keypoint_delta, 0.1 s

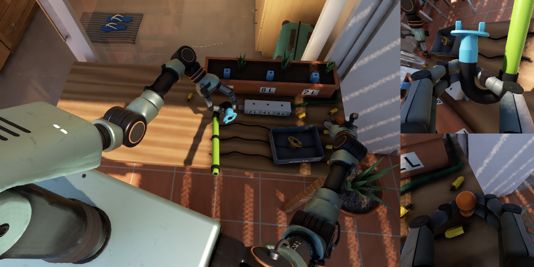R 484 904 471, 29 64 71, 93 0 -38, 21, tips 0 -21 145, 12 16 146, -12 17 146. L 66 818 500, 66 57 -49, -74 62 -27, 18, tips 0 18 144, 12 -18 146, -12 -16 146. Base. Camera 935, -4 90 44, 100 5 0

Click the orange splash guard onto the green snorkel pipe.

R496469502507502493477505505t500525488i500482492m500480491 L482498502516499520494519517t500464478i500530485m500527487 B500500500
